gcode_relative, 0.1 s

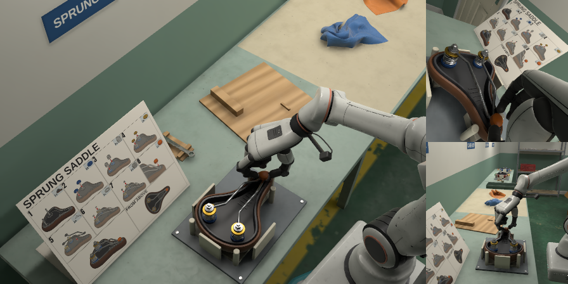R 431 42 92, 2 3 -100, 69 72 4, 14, tips 24 41 154, 25 92 156, 9 62 105, -14 56 92, -30 54 82. Base. Camera -50 730 1256, 44 -45 -77, -72 -70 -1

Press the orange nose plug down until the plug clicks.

G91 G1 X-0.2 Y-0.2 Z3.3 A0.0 B0.0 C0.0 S13.9
